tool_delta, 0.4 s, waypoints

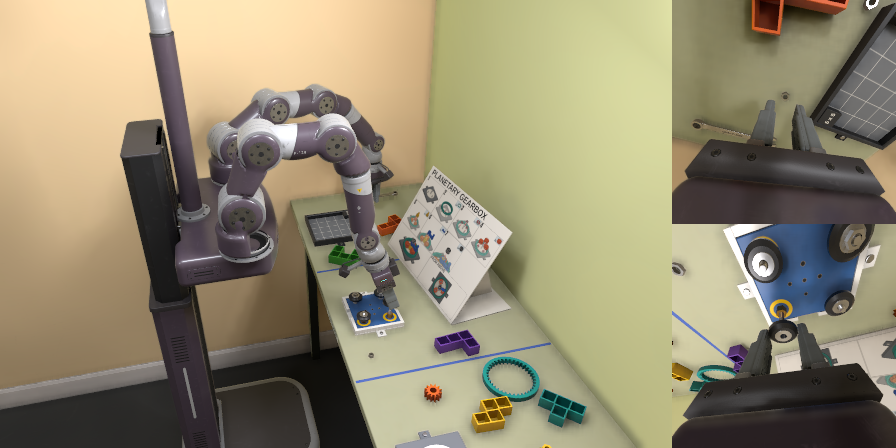R 128 961 1174, 32 95 5, -17 1 98, 38. L 105 978 1752, -1 100 0, -90 -1 -44, 26. Base. Camera 1040, -1 52 85, 100 2 0

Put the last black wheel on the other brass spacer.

R500498501500500500498 L501500500500500500500 B500500500
